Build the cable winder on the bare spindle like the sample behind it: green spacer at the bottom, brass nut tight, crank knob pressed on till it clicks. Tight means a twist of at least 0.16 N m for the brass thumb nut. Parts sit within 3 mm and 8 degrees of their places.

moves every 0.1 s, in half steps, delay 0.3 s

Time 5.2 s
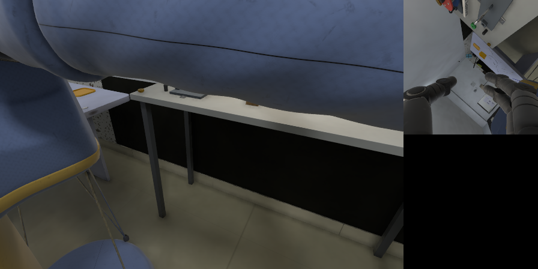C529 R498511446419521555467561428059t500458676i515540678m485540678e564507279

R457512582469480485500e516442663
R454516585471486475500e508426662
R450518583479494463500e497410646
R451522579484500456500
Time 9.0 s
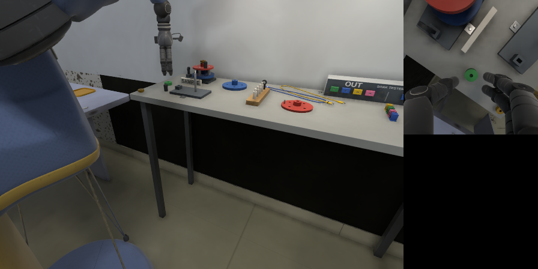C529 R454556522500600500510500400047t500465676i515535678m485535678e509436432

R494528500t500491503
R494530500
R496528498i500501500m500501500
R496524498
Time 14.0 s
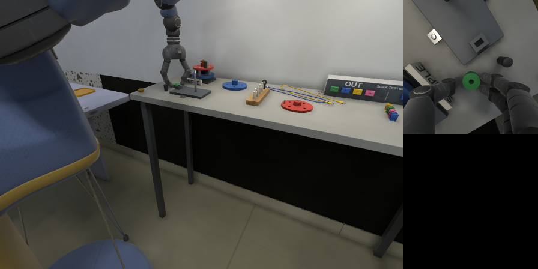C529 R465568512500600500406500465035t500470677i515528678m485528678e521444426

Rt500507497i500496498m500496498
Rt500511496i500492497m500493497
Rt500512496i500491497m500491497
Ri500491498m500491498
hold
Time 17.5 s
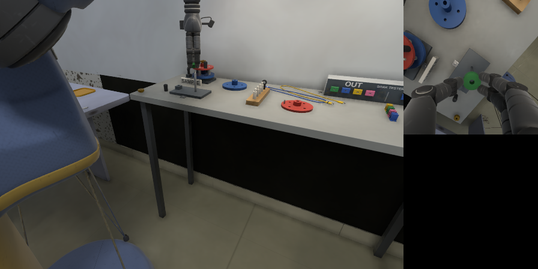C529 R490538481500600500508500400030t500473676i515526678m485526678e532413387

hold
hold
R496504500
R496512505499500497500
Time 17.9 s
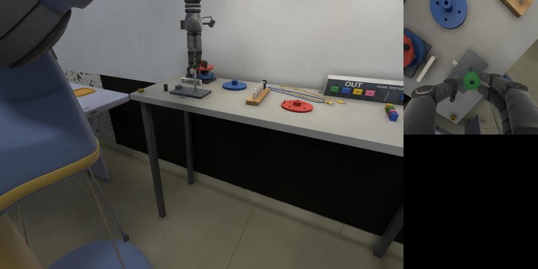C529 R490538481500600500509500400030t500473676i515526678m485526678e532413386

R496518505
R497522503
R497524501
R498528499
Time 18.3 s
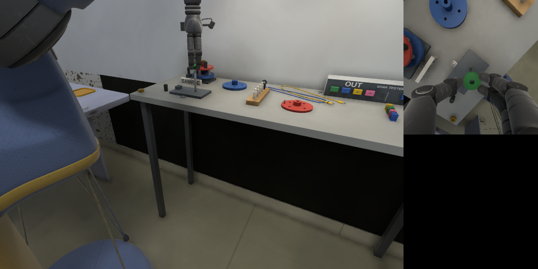C529 R490540481501600499509499400030t500473676i515526678m485526678e532414387

R496540498e509524515
R496554500e511530520
R496562500e514538523
R496564498e515542521
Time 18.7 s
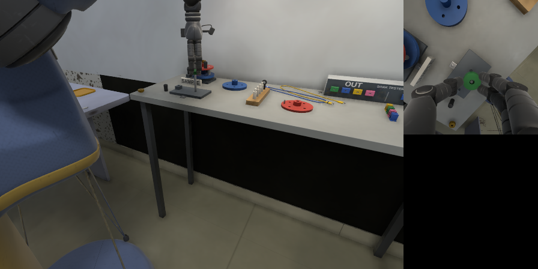C529 R490546482501600499509499400030t500473676i515526678m485525678e533417390

R496552498e513536516
R496538498e510528513
R496526498
R496520498
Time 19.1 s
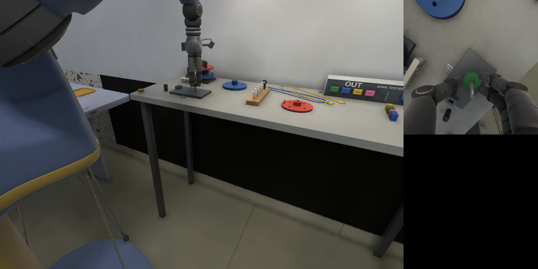C529 R490561482501600499509499400030t500473676i515525678m485525678e535425395

R496510498
R496502498
hold
hold
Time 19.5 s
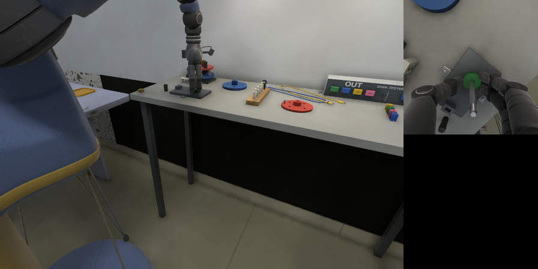C529 R490565482501600499509499400030t500473676i515525678m485525678e536428397

Rt500505499i500496499m500496499
Rt500500499i500499500m500499500
Rt500498500i500502500m500502500
R496496498t500498500i500503500m500503500
R497476501t500497500i500504500m500505500
R497452501t500495500i500505500m500505500
R497424501m500504500
R498408499i500503500e485450470
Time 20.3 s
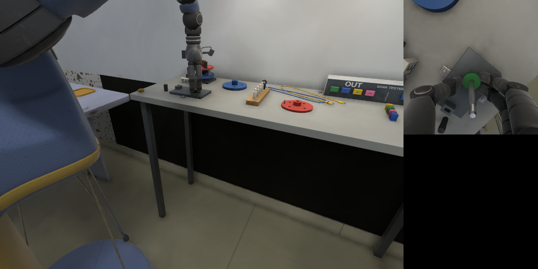C529 R490565482501600499509499400034t500471676i515527678m485527678e536428397

R505408504500498500500e482448471
R513420510m500501500
R531442520500494500500
R547460527500490500500
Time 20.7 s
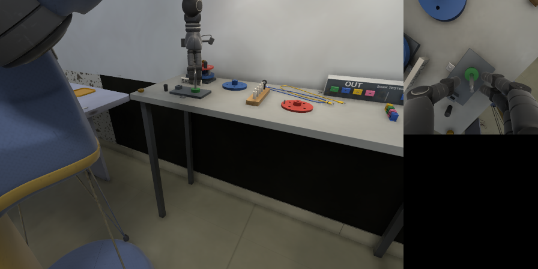C529 R490552482501600500509500400043t500466676i515532678m485532678e534420392

R566484534500486500500
R580500542500484500500e498508514
R588512548500482500500e496514524
R591514551501482498500
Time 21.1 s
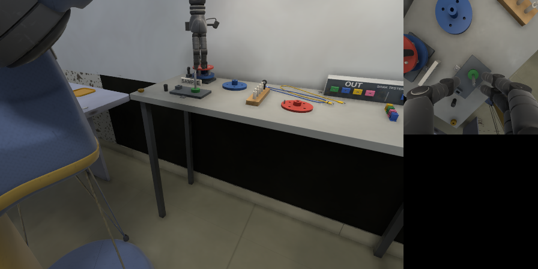C529 R498538486500600500515500401044t500466676i515532678m485532678e532414388

R592518550501482498500
R590518549501482498500
R590518549503480499500e507542535
R583520546503482499500e513554536
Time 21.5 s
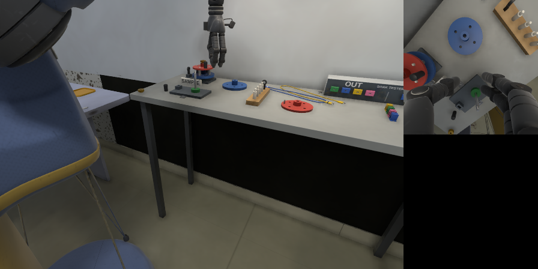C529 R514541495500600499526499403044t500466676i515532678m485532678e531416391

R557536529501488498500e515554530
R528546516e511544524
R507532505502498496500
hold
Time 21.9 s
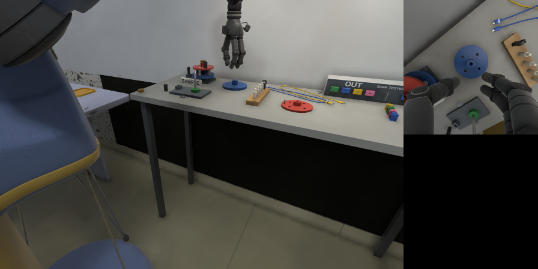C529 R533545505499600500539500408044t500466676i515532678m485532678e532423398

hold
hold
R497520501t500503500i500496500m500496500
R496540498t500504500i500495500m500495500
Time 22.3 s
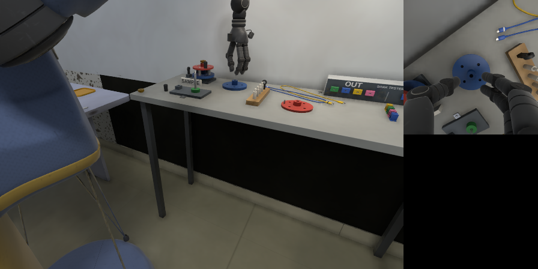C529 R537551507500600500541500409044t500466676i515532678m485532678e534428401

R494550498i500495500e522548509
R494544498t500504500m500497500e528556505
R496538498500498500500i500498500e522548505
R496526498
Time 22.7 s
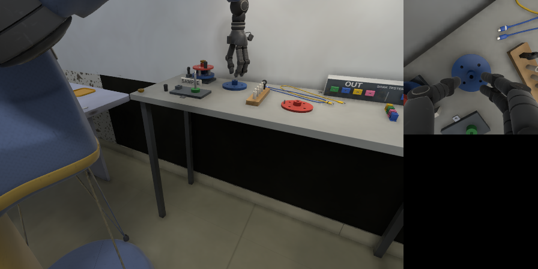C529 R537555507500600500541500409039t500468676i515530678m485530678e535431402

R496510500t500503499i500497499m500497499
Rt500499500i500499500m500499500
Rt500500501i500501500
Rt500499501i500501501
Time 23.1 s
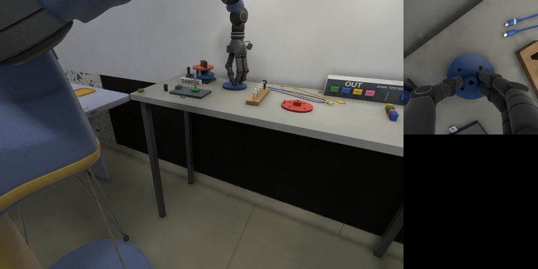C529 R537564506500600500542500409032t500472676i515527678m485527678e539439402

Rt500503500i500497500m500497500
Rt500505500i500495500m500496500
R497500501t500505500i500495500m500496500
R497500501500502500500t500505500i500495500m500496500
R498498499t500505500i500495500m500496500
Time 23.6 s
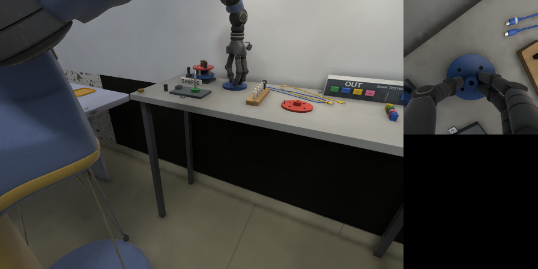C529 R537564506500600500542500409030t500473676i515525678m485525678e539439402

Rt500502500i500495500m500496500
Rt500499500i500499500m500496500
Rm500495500
Rt500501499i500498499m500501500
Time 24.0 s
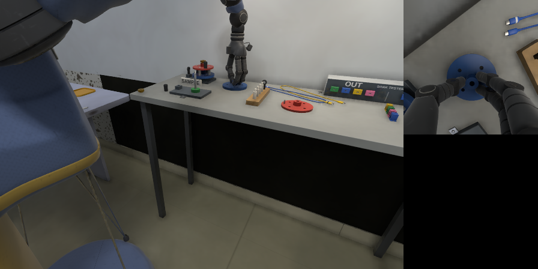C529 R537565507500600500541500409019t500478677i515520678m485520678e539439402

Rt500509497i500493498m500496498
R497492501t500515495i500489497m500493497
R497466501t500515495i500489496m500491497
R497434501i500489496
R497412501t500513495i500487495m500491497
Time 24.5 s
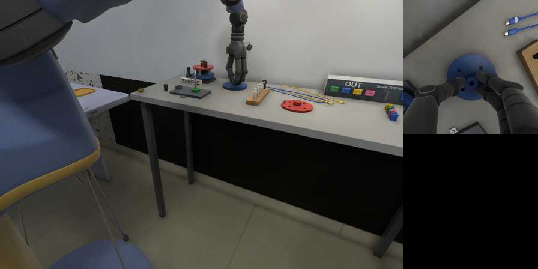C529 R537564507500600500541500409016t500479676i515518678m485517677e539439402

R494404498t500514494i500486494m500490496
R487410495t500516494i500485494m500488496
R478422491500502500500t500518492i500484493m500487495
R462442482498508499500i500484494
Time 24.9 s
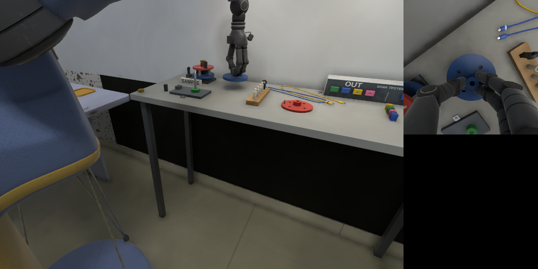C529 R537551507500600500541500409015t500481676i515518678m485517677e537433400

R444456472498512499500e494474482
R427474463498514499500e500480478
R415486455499516502500e507490477
R407494452497518501500
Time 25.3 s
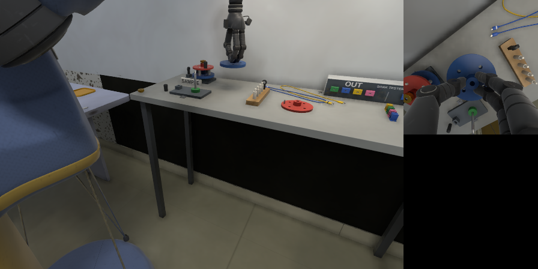C529 R531537504500600500538500407014t500481676i515518678m485516677e535424396

R405496453497518501500
R403498453497518501500
R404498451497520501500
R404498451497520501500e505500493
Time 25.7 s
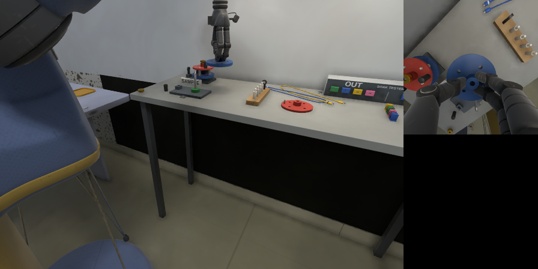C529 R514535494501600500526499404014t500481676i515518678m485516677e535420390

R408498455499518502500e501498498
R441498471
R476498490
hold
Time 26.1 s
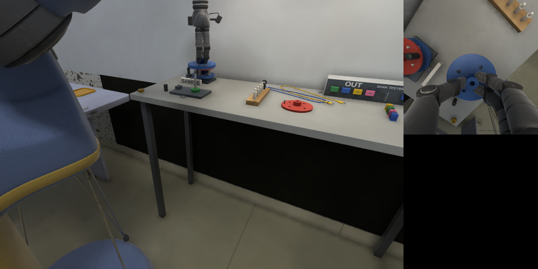C529 R493535483501600499511499401014t500481676i515518678m485516677e536419387

hold
hold
hold
hold
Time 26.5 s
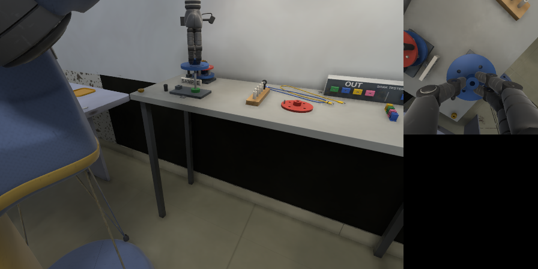C529 R490535482500600499510499401014t500481676i515518678m485516677e537419387

R496494500
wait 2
R498498499
hold
R497502501498506499500
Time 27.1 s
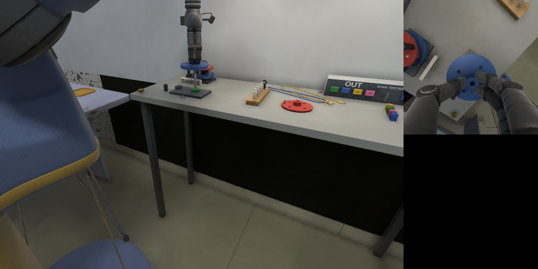C529 R490535482500600499510499401014t500481676i515518678m485516677e536419387

R496508500497514497500
R496516500497514497500
R496520500499510497500
R496526500
R496532500
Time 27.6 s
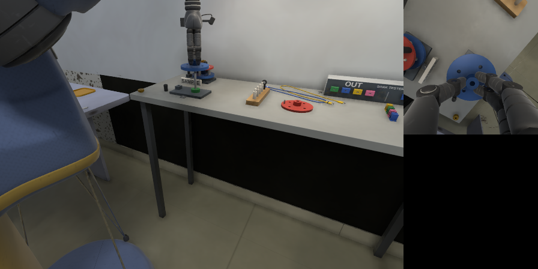C529 R490537482501600497503497400014t500481676i515518678m485516677e536421389

R496542500
R498556499
R496560498t500517493i500483493e512538518
R496554498e509532515
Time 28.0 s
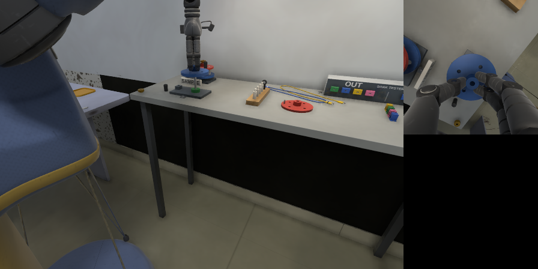C529 R490544482501600497501497400014t500481676i515518678m485516677e538425392

R496538498
R496528498
R496516498
hold
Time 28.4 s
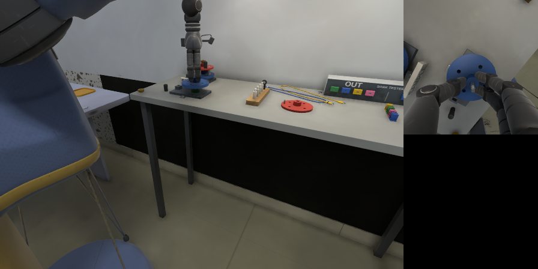C529 R490555482501600497501497400014t500481676i515518678m485516677e539430395

hold
hold
R496498498t500513495i500487495m500491497
R496498498500502500500t500504499i500496499m500497499
Rt500499500i500501500m500501500
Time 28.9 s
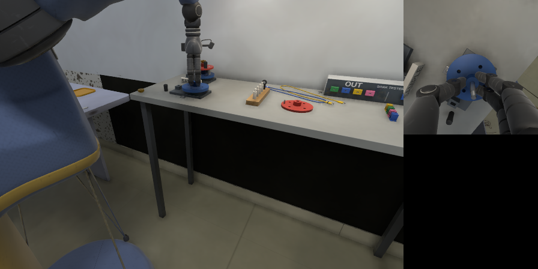C529 R490558482501600497501497400014t500481676i515518678m485516677e540433396

R496496500t500498500i500502500m500502500
R496476500t500497500i500503500m500503500
R498448499t500496500i500504500m500504500
R501420498501498498500t500494500i500506499m500508500
R503410497t500496500e486448472
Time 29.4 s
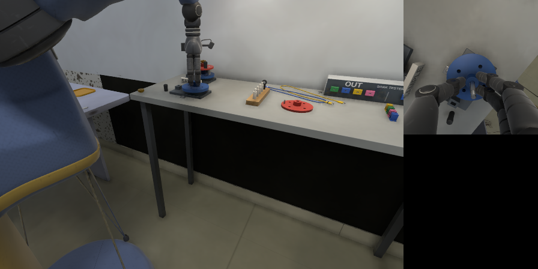C529 R490558482501600497500497400019t500478676i515521678m485518677e540433396

R517422490500492500500i500503500m500505501
R537444479499486502500t500499500
R563472464499478502500
R581492452500472500500
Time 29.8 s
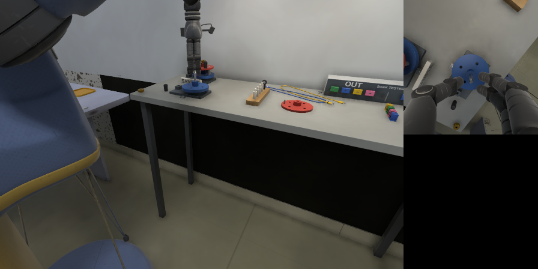C529 R491542481502600498502498400030t500473676i515526678m485525677e538425391

R591504445500468500500e534500425
R593510444500466500500e534504423
R592510446502464501500e534510423
R592510446502466501500e532512424
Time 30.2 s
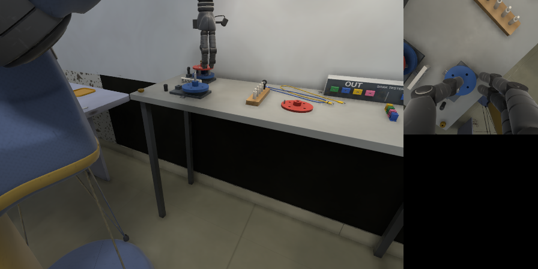C529 R508538472501600498522498402032t500472676i515527678m485526678e544421374

R595510445500466500500e529512426
R593510444500466500500e525512430
R592512446500466500500e522512433
R585514449500468500500e520516441
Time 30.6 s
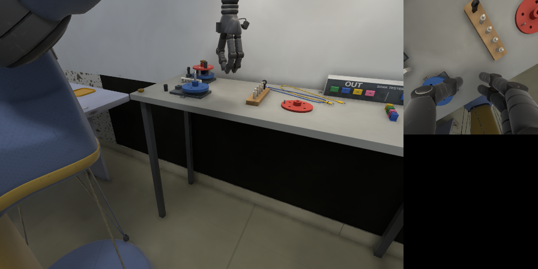C529 R528541460500600499546499411032t500472676i515527678m485526678e550422358

R559530464501478498500e519524465
R529542482501488498500e516526487
R509532495
hold
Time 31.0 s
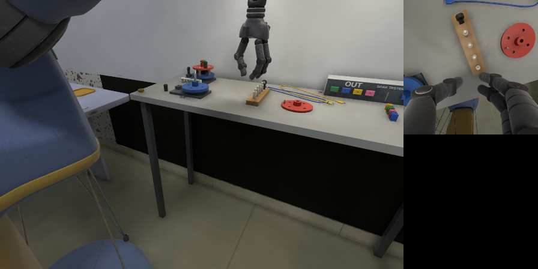C529 R546545450499600500564500423032t500472676i515527678m485526678e554425346

hold
R496496498
R498502499t500504500i500496500m500495500
R501518498t500505500i500495500
